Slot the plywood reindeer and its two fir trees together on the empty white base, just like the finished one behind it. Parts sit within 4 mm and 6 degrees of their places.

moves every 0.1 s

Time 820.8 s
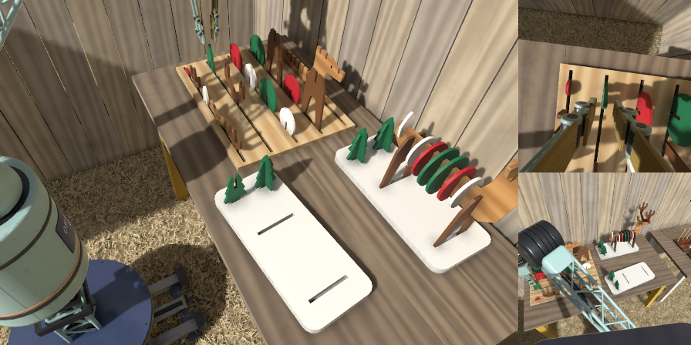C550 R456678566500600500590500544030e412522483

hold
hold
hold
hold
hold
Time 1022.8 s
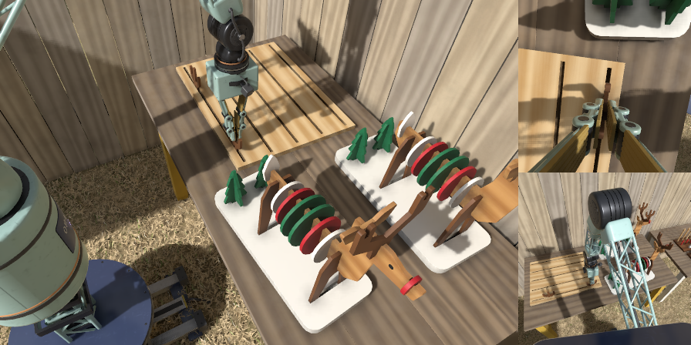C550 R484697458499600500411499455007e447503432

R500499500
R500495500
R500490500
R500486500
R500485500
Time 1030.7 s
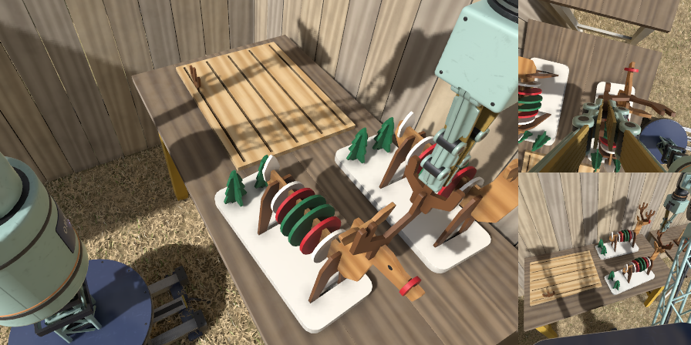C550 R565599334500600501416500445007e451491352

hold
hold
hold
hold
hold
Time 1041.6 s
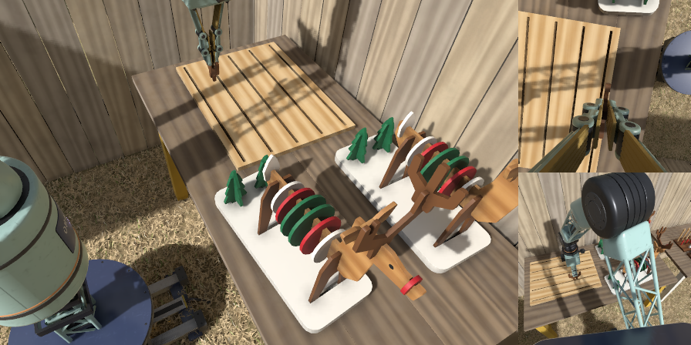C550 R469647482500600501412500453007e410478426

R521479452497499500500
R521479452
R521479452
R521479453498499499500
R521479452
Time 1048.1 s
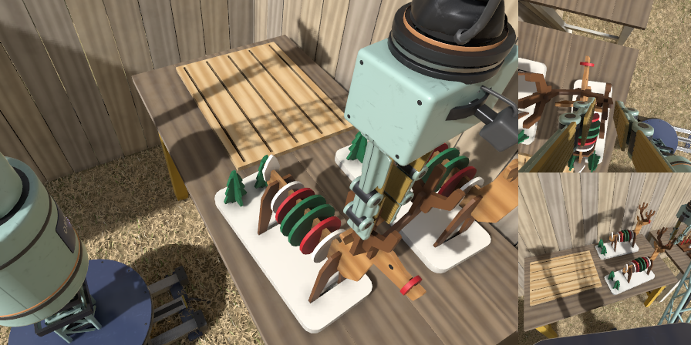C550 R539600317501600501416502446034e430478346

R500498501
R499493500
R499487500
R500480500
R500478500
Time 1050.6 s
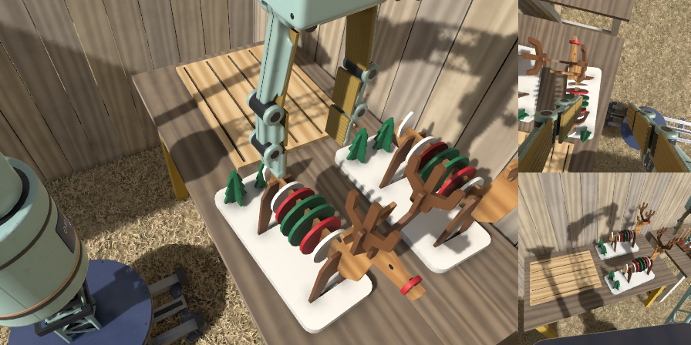C550 R515572323501600500416501446080e402465354

hold
hold
hold
hold
hold
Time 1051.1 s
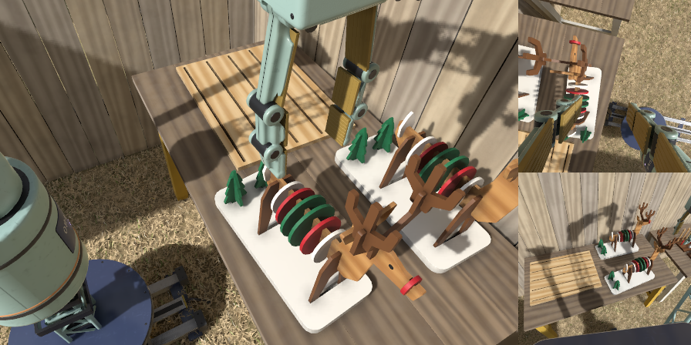C550 R515572323501600500416501446080e402465354

done
